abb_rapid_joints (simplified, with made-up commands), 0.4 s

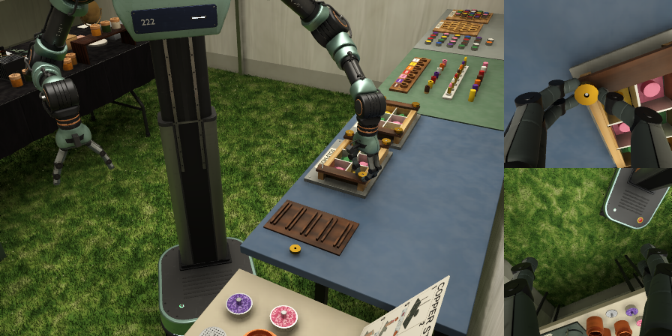R joints -28 33 132 29 -98 -91, 269 -309 192, 0 0 -100, -38 92 0, 126, tips 0 -75 146, 12 74 147, -12 74 147. L joints -22 49 87 50 -66 22, 301 517 75, 0 0 -100, -91 -41 -1, 19, tips 0 19 145, 12 -18 146, -12 -17 146. Torso joints 931. Base. Camera 1405 -13 881, -83 13 -55, 18 98 -4
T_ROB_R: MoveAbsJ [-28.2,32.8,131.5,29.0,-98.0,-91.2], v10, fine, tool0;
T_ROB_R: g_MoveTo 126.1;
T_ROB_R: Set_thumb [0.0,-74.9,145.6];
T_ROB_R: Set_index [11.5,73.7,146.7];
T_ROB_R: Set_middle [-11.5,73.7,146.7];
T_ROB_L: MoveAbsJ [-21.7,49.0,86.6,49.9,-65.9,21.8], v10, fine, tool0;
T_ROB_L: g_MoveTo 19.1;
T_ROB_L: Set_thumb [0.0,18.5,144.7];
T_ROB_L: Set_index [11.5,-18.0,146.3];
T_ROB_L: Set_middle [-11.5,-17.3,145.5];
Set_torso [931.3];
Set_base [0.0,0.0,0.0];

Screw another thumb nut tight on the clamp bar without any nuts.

T_ROB_R: Set_middle [-11.5,73.6,146.8];
T_ROB_L: MoveAbsJ [-21.3,49.2,86.0,50.6,-66.0,-32.3], v10, fine, tool0;
T_ROB_L: g_MoveTo 4.1;
T_ROB_L: Set_thumb [0.0,5.5,139.7];
T_ROB_L: Set_index [11.5,-6.0,142.3];
T_ROB_L: Set_middle [-11.5,-8.3,142.5];
Set_base [-0.1,-0.1,0.0];
